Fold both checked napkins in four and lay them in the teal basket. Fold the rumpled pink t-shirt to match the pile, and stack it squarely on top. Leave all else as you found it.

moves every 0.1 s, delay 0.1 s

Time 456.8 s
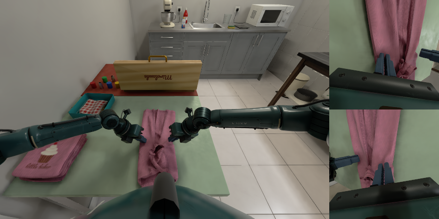C543 R505627334453587516587543522004e598553298 L476632335548587513586456472004e391567283 E500543

R493503500
R497504500 L500503500
R499507500 L500504500
R499509500
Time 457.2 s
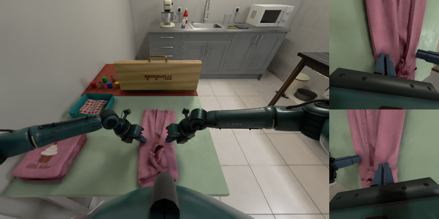C543 R502629333453587517587543522004e595554299 L476632336548586513586456472004e391567283 E500543

R499510500
R500510500
R500507500
hold
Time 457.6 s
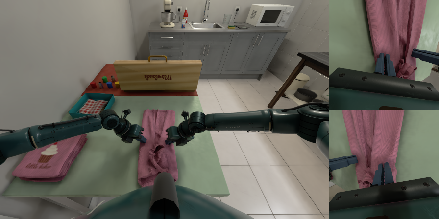C543 R502633333453586517587544522004e594556300 L476632336548586513586456472004e391567283 E500543

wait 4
R501502501
R502501501
R503501501
R504501500
R505501500
